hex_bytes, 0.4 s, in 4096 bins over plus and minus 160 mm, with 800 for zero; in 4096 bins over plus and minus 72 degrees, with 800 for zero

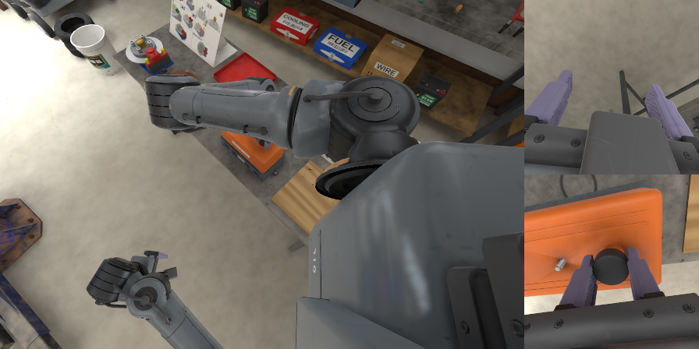R 4 797 465, -6 100 6, 70 8 -71, 39. L -301 717 -23, 0 100 0, 9 0 100, 94. Base. Head -85 68. Camera 994, 0 93 38, 100 0 0

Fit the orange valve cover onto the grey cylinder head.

7F87F880D7F67F68026C4800800800800800800000800800800800800
